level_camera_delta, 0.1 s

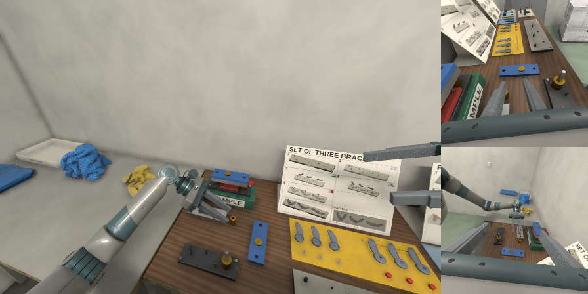R 338 228 286, -88 35 31, 32 -2 95, 128. L 19 540 442, 80 58 -18, -22 -1 -98, 42. Base. Camera 639, 0 49 87, 100 0 0

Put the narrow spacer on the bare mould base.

R500500500500500500500 L512524534501507501500 B500500500
